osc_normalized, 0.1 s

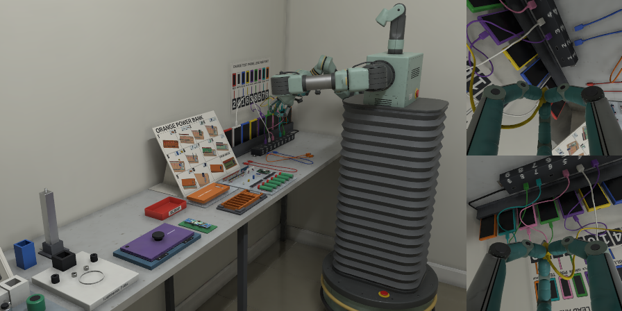R 579 -188 279, 68 1 -73, 52 70 49, 9, tips 0 -6 133, 13 8 133, -14 8 133. L 575 58 219, 62 1 -78, -78 0 -62, 7, tips 0 9 132, 12 -6 133, -11 -6 132. Base. Camera -487 2041 679, 53 -80 -29, -84 -55 0

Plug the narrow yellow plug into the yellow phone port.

[0.002, 0.056, -0.143, 0.105, 0.115, -0.158, 0.91, 0.000, 0.000, 0.000, 0.000, 0.000, 0.000, 0.000, 0.000, 0.000, 0.027, -0.002, -0.002, 0.005, 0.021, -0.007, 0.93, 0.000, 0.000, 0.000, 0.000, 0.000, 0.000, 0.000, 0.000, 0.000, 0.000, 0.000, 0.000]
